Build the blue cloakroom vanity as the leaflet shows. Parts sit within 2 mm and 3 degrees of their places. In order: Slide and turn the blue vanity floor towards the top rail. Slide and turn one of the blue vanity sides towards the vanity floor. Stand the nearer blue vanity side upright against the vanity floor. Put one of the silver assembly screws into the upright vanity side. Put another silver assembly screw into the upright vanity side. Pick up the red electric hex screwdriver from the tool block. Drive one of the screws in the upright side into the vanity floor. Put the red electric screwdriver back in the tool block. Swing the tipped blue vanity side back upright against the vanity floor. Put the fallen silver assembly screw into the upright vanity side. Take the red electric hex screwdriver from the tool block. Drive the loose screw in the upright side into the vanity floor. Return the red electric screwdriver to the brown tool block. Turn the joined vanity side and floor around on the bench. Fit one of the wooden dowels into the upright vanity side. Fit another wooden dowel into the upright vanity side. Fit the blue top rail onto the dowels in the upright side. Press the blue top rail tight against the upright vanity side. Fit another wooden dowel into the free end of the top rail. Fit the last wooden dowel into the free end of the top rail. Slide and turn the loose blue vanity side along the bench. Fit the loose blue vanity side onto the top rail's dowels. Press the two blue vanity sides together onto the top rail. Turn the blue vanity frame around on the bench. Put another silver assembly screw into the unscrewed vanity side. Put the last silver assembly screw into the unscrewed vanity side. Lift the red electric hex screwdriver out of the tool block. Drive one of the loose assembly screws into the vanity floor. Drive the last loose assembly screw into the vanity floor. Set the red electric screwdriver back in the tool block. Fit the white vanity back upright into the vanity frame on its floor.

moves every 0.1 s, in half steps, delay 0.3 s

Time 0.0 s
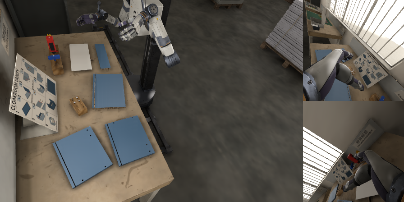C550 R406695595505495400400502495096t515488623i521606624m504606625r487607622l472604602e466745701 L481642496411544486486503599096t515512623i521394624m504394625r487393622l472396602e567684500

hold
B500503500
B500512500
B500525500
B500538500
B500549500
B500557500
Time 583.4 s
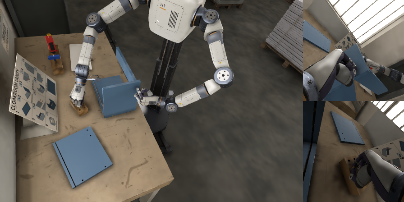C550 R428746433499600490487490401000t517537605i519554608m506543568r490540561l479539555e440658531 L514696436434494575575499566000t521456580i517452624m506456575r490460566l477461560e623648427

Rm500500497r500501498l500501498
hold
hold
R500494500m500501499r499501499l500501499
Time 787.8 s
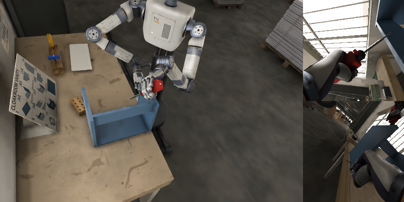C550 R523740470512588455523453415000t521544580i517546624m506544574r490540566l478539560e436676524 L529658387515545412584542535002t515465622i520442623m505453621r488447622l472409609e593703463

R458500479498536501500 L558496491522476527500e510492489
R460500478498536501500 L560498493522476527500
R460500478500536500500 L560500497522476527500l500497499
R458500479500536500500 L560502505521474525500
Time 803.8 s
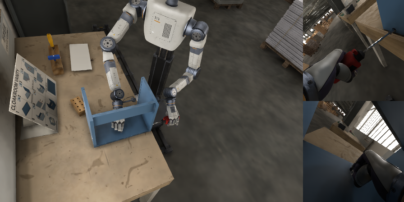C550 R495750394508589454514454413000t521544580i517546624m506543574r490540566l478539560e461680503 L575765425500599484468516593001t514464621i520442624m505453621r488449621l472409609e620723520

Ri500494498 L480498487
hold
hold
Ri499494498
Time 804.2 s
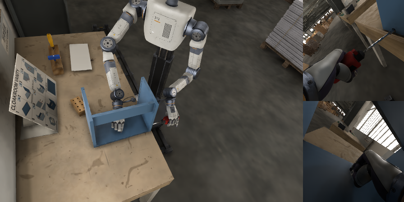C550 R495750394507589454514454413000t521544580i517546624m506543574r490540566l478539560e461680503 L575765425500599484468516593001t514464621i520442624m505453621r488449621l472409609e620723520

hold
Ri499495498
Ri500494497 Lt503478492l500499500
hold
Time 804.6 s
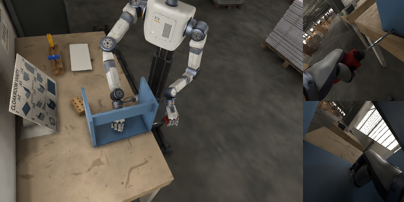C550 R495750394507589454514454413000t521544580i517547624m506543574r490540566l478539560e461680503 L575765425500599484468515593001t514464621i520442624m505453621r488449621l472409609e619723519

hold
Ll501498499
Ri500494497 L484500489l501501500
hold
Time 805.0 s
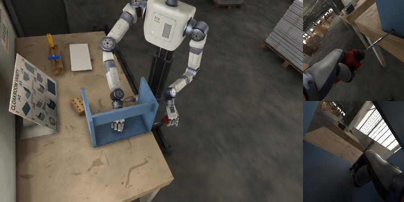C550 R495750394507589454514454413000t521544580i517546624m506543574r490540566l478539560e461680503 L574765425500599484468515593001t514464621i520442624m505453621r488449621l471408608e619723519

L484498489l500503501
Ri500495497 L484498489
hold
L484500489
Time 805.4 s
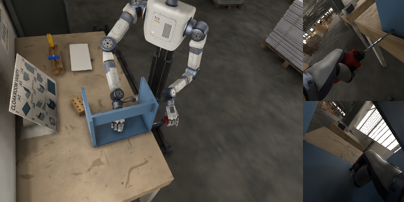C550 R495750394507589454514454413000t521544580i517546624m506543574r490540566l478539560e461680503 L574765425500599484467515593001t513464621i520442624m505453621r487449621l472408608e619723519

hold
Ri499496498 L484500489e502500489
L484498489e509498485
Ri499497498 Le506498487
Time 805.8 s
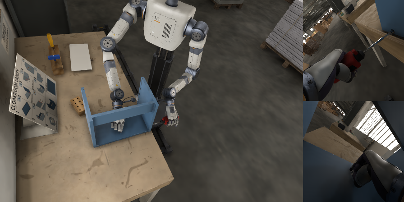C550 R495750394507589454514454413000t521544580i517546624m506543574r490540566l478539560e461680503 L574765424500599484467515593001t513464621i520442624m505453621r487449621l472410609e619723519

Ri499497498
Ri499498498
Ri498498499
Ri498499499
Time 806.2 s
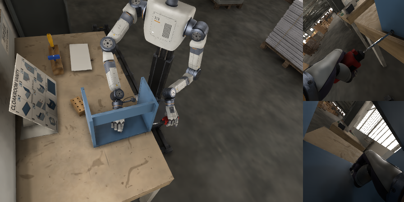C550 R495750394507589454514454413000t521544580i517546624m506543574r490540566l478539560e461680503 L574765424500599484467515593001t513464621i520442624m505453621r487449621l472410609e621723517

Ri498499499
Ri498500499
Ri497501499 L486500490
hold
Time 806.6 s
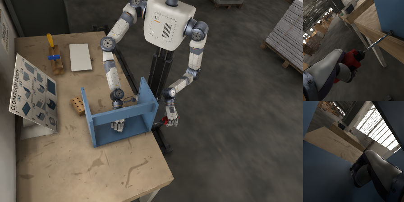C550 R495750394507589454514454413000t521544580i517547624m506543574r490540566l478539560e461680503 L574765424500599484467515593001t513464621i520442624m505453621r487449621l472410609e620723517

Ri497502500 L485500488
hold
Ri496503500 L485500488
Ri496503500
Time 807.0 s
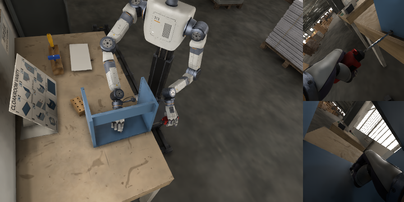C550 R495750394508589454514454413000t521544580i517548624m506543574r490540566l478539560e461680503 L573765424500599484467515593001t514464621i520442624m505453621r487449621l472410609e620723517

Ri496504500
Lt504479493i500514495l500499500
Ri496504500 L485500488
Ri496504500
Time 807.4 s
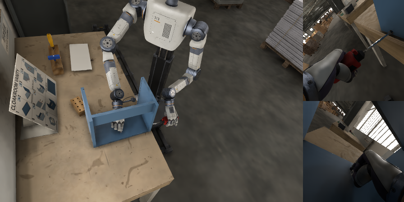C550 R495750395507589454514454413000t521544580i517549625m506543574r490540566l478539560e461680504 L573765424500599484467515593001t514464621i520442624m505453621r487449621l472410609e620723516

Ri496504500 Lr500500501l500499500
Ri496505500 Ll500497499
Lr500502499
Lr500500499
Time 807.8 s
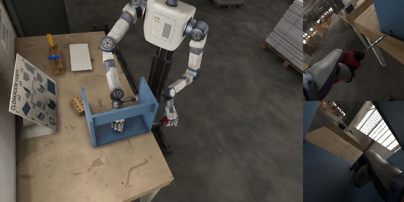C550 R495750395507589454514454413000t521544580i517549625m506543574r490540566l478539560e461680504 L573765424500599484467515593002t514465622i520443624m505453621r488449621l471408608e620723516

Ri495505500 Li500513495l500498499
Ri495505500 Lr500501500
Ri495506500
Lt503478493i499511496r501502499
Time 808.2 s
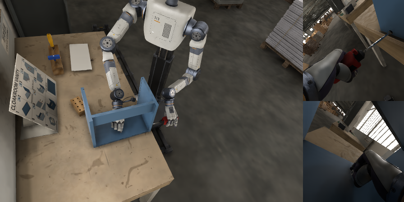C550 R495750395507589454514454413000t521544580i517549625m506543574r490540566l478539560e461680504 L573765424500599485467515593002t514465622i520443623m505453621r487449621l471405607e620723516

Lr501500500l501499500
hold
Ri495506500 Li500512496r500501500l500498499
Ll500497498
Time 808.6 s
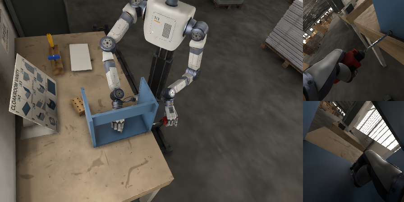C550 R495750395508589454514454413000t521544580i517550625m506543574r490540566l478539560e461680504 L573765424500599485467515593002t514465622i520443623m505454621r488450620l471405607e620723516

L489500490t502477492i500513496r500502499l500499500
Lr500501499l501510504
L488498489
Ri495506501 L487498487494504494500l500499500
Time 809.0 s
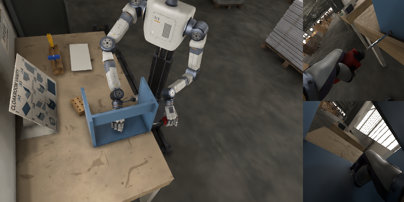C550 R495750395508589454514454413000t521544580i517550625m506543574r490540566l478539560e461680504 L573765424500599485467515593002t514465622i521443623m505454621r488450621l472403606e619723516

L486498485r500502499l500498499
L486498485494504494500
L484498486494504494500r500501500
Ri495506500 L484498486
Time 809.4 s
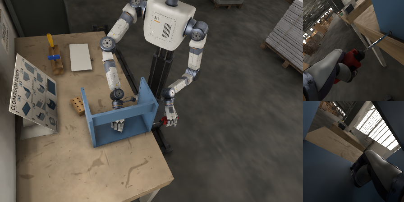C550 R495750395507589454514454413000t521544580i517551625m506543574r490540566l478539560e461680504 L572765424501599485468514594002t514465622i521443624m505454621r488450620l472408608e619723516

Ri496505500 Lr500499501
Ri496503500 L485500488
L485500488
Ri496502500
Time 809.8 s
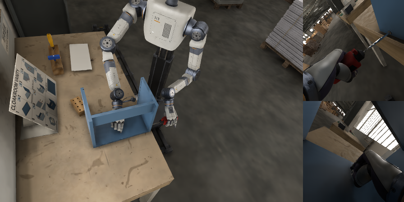C550 R495750395507589454514453413000t521544580i516553626m506543574r490540566l478539560e461680504 L572765423502599485468514594002t514466622i521443624m505454621r488451620l472410609e619723515

hold
Ri497502500 L485500488
Lr500499500l499497499
Ri497501499
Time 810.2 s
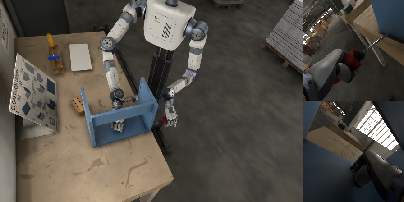C550 R495750395507589454514453413000t521544580i516552626m506543574r490540566l478539560e461680504 L572765423501599485468514594002t514466622i521443624m505454621r488450621l472410609e619723515

hold
Lt502477492r500502499
hold
hold
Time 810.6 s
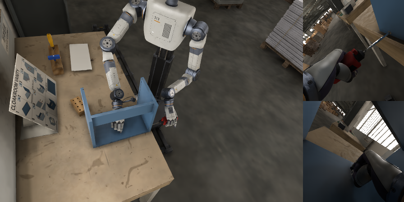C550 R495750395507588454514453413000t521544580i516552626m506543574r490540566l478539560e461680504 L572765423501599485468514594002t514466622i521443624m505454621r488449621l471409609e619723515

Ri497501499
L486498490
hold
Li500512495r500499500
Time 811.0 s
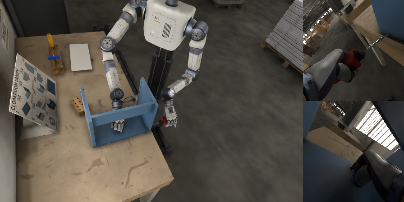C550 R495750395507588454514453413000t521544580i516552626m506543574r490540566l478539560e461680504 L572765423501599486468514594002t514466622i521443624m505454621r488450620l471408608e619723515

Ri498500499
L489500490
L489500490494504494500
Ri498500499 L493500493495502496500
